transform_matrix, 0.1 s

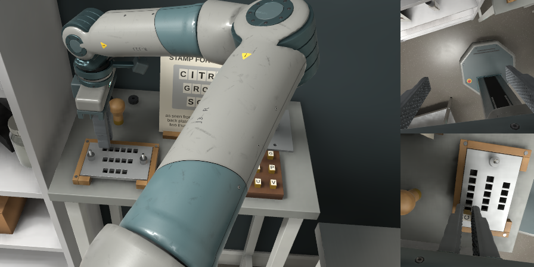R 579 -54 950, 0 0 -100, -99 -14 0, 14. L 331 162 1233, 0 0 -100, 0 -100 0, 128. Camera 6 -332 1611, 69 9 -72, 19 -98 6
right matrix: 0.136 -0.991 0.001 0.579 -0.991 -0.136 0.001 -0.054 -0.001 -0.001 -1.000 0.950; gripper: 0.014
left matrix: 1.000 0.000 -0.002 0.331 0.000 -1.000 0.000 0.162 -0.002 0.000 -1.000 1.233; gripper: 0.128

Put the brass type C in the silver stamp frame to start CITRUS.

right matrix: 0.136 -0.991 0.002 0.578 -0.991 -0.136 0.002 -0.056 -0.002 -0.002 -1.000 0.950; gripper: 0.008
left matrix: 1.000 0.002 -0.002 0.331 0.002 -1.000 0.000 0.162 -0.002 0.000 -1.000 1.233
